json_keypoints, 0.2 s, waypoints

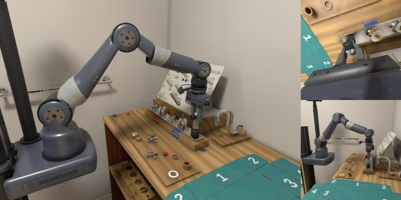R 617 -147 143, 0 0 -100, 0 100 0, 28. Base. Camera 51 -730 510, 46 82 -34, 87 -49 -1
{"arm": {"points": [617.3, -146.8, 262.6, 617.2, -171.5, 142.7, 617.2, -123.1, 142.5]}, "base": [0.0, 0.0, 0.000]}

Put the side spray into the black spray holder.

{"arm": {"points": [617.5, -146.2, 257.5, 617.4, -156.7, 137.6, 617.4, -136.7, 137.5]}}
